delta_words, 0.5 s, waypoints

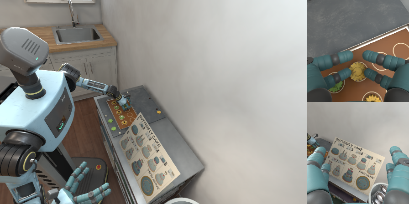R -128 588 177, 63 7 77, 76 -26 -59, 112, tips 19 -66 131, 19 66 131, -19 66 131, -19 -66 131. L -66 939 844, 63 78 6, 10 0 -100, 13, tips 19 14 108, 19 -15 107, -19 -19 110, -19 19 110. Base. Camera 988, 10 71 70, 99 -14 0

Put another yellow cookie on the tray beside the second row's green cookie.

R right 0 L left 2 down 8 near 5 cw 1 close 1t500500501i500500500m500504498r500496498 B500500500
